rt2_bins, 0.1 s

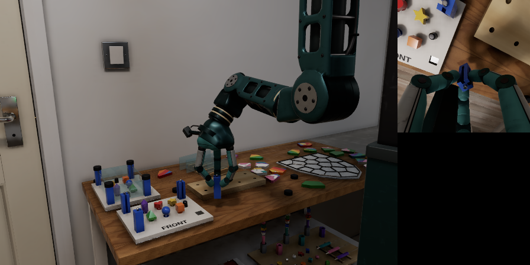R 335 16 83, 0 -1 -100, -24 -97 1, 18, tips 0 -17 152, 15 9 152, -15 8 152. Base. Camera -234 516 381, 77 -60 -22, -62 -78 -3

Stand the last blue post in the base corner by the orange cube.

0 126 139 128 128 128 155 250 128 128 128 128 128 128 128 128 128 128 128 128
